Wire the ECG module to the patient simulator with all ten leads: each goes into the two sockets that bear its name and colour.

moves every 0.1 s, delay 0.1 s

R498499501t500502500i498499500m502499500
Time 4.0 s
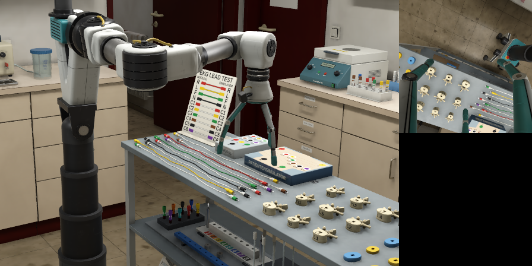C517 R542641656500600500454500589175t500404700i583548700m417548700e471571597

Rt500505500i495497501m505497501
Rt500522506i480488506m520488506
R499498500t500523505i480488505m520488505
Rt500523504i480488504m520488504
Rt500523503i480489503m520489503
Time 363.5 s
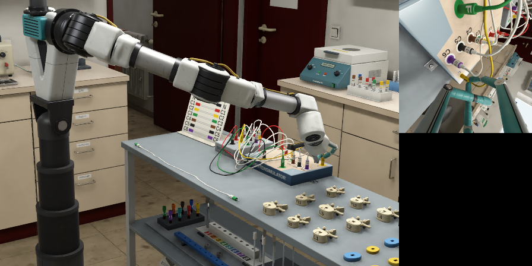C517 R610681760530560574535421550040t500553654i508510699m494511698e509598681

R498490505m508495497
R498492503i493498498m509498497
Rm508502498
Rm507503498
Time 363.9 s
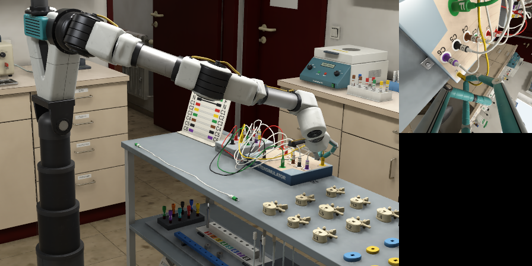C517 R611679761529561574535422551033t500553654i507503698m494505698e509595680

Ri494500498
Ri505503500m495503500
Ri508505500m491504500
Ri508505500
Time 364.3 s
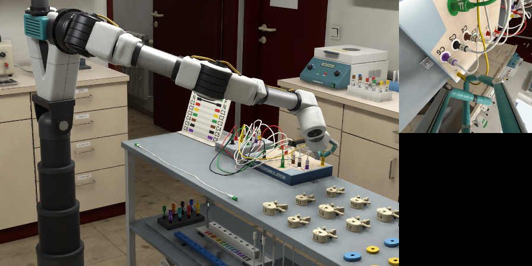C517 R611678762529561574535421551039t500553654i511505698m491508698e509595680

Ri504502500
Ri499500501m501498501
Ri497499501
Ri497499501m502498501
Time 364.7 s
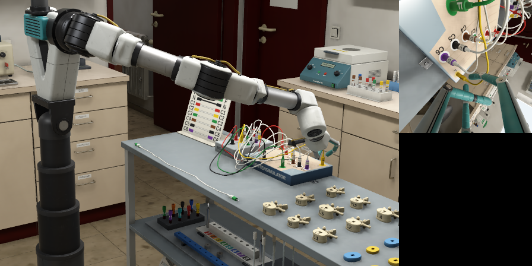C517 R611678762529561574535421551043t500553654i513507699m487508699e509595680

Rm501499501
hold
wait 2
R496482497499501500500
R493465493498503501500
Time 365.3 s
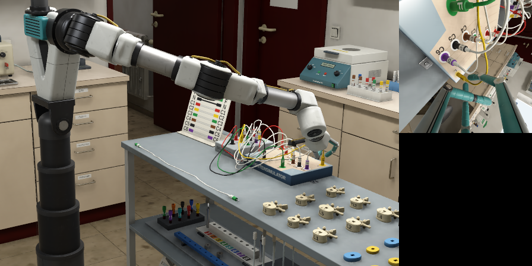C517 R611678761529561573535422551040t500553654i511506699m488507700e509594679

R487445490496505502500
R478440491495508505500e495449456
R468452500494511507500
R459472510494514510500
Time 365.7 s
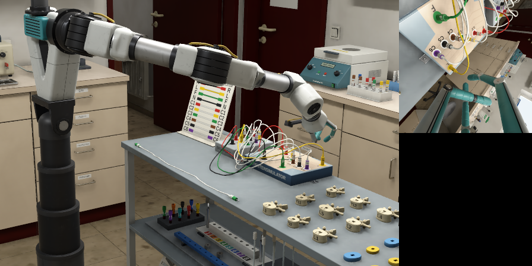C517 R605659758533567567543426552040t500553654i511506699m488507700e508577663

R453486518494515512500
R448492524494516513500
R443494527493518514500e498498496
R438496530492520516500
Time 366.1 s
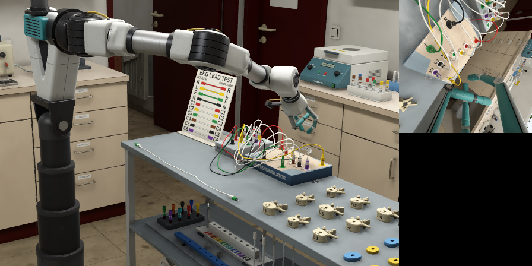C517 R588657765533577555563439548040t500553654i511506699m488507700e507570659

R434496532491522517500
R431496535491524518500
R429497536490524519500e513493535
R429497536490524519500e514491542
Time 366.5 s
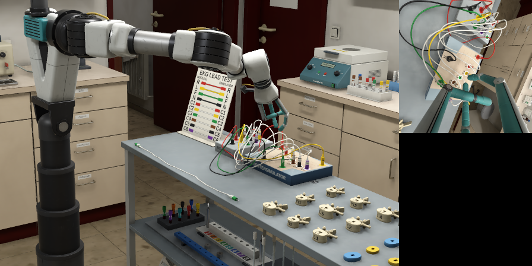C517 R564657775528589537586460532040t500553654i511506699m488507700e510570666

R429497535490524519500e514491548
R429497535490524519500e513491551
R429497535490524520500e510492554
R430498534490524520500e508494554
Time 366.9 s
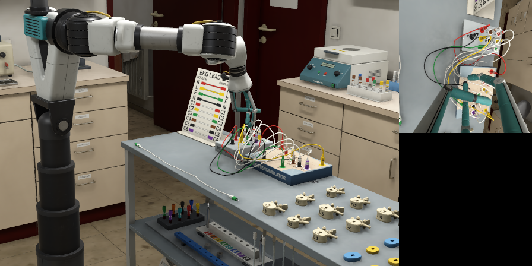C517 R539657787514597519598484508040t500553654i511506699m488507700e514567684

R430500534491523520500e505498551
R430503533493523519500e502502545
R431506532497523519500e501507534
R431509530502523519500
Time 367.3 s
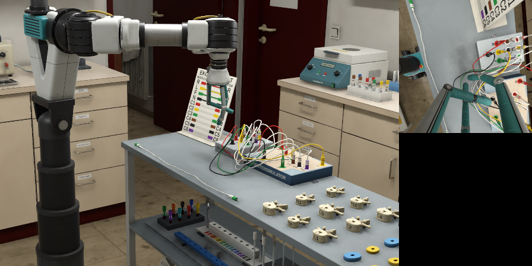C517 R513658798495599509598507480040t500553654i511506699m488507700e515567701

R432514529506523518500
R432516527508523518500
R431518527510523518500
R431519528510523517500e497530500
